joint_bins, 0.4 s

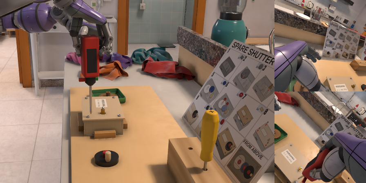R joints 147 39 -92 124 -101 79 -108, 464 -39 251, 1 -1 -100, 96 28 1, 35, tips 21 20 125, 21 71 125, 4 70 126, -13 66 120. L joints 39 77 -3 115 112 -41 33, 492 231 199, 0 -84 -54, -100 0 -1, 85, tips 15 3 125, 21 -96 126, 4 -97 125, -12 -98 122. Torso joints 355. Base. Camera 414 -905 445, 19 92 -33, 98 -19 3

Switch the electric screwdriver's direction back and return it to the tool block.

128 123 126 119 126 134 136 53 127 128 128 128 129 129 128 128 128 128 128 128 128 128 128 128 128 128 128 224 128 128 128 128 128 128 128 128 128 128 128 128 128 128 128 128
